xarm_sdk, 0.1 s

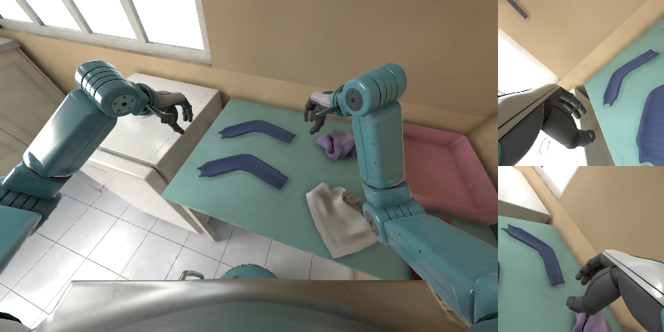R 541 -188 994, 12 1 -99, 99 6 12, 35, tips 15 22 124, 21 72 125, 4 72 125. L 541 196 994, 12 -3 -99, -97 22 -13, 35, tips 15 -22 124, 21 -72 125, 4 -72 125. Base. Head 0 55. Camera 146 0 1334, 57 0 -82, 0 -100 0
right.set_servo_cartesian([541.1, -187.5, 994.5, 172.9, 0.1, 93.4])
right.set_gripper_position(311)
right.move_thumb(15.2, 21.7, 123.9)
right.move_index(21.1, 71.9, 125.4)
right.move_middle(4.2, 71.7, 125.2)
left.set_servo_cartesian([541.1, 196.3, 993.8, -172.8, -0.1, -103.1])
left.set_gripper_position(307)
left.move_thumb(15.1, -22.2, 124.0)
left.move_index(21.1, -71.9, 125.3)
left.move_middle(4.2, -72.0, 125.2)
base.move(0.0, 0.0, 0.0)
head.move(0.0, 54.9)

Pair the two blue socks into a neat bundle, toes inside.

right.set_servo_cartesian([565.8, -178.6, 961.5, 173.9, 0.0, 92.4])
right.set_gripper_position(321)
right.move_thumb(15.3, 20.9, 123.9)
right.move_index(21.1, 72.3, 125.3)
right.move_middle(4.1, 71.7, 124.9)
left.set_servo_cartesian([570.9, 168.3, 961.8, -173.8, -0.3, -102.1])
left.set_gripper_position(315)
left.move_thumb(15.5, -21.7, 124.0)
left.move_index(21.0, -71.4, 125.3)
left.move_middle(4.3, -72.4, 125.2)
base.move(0.0, -0.1, 0.0)
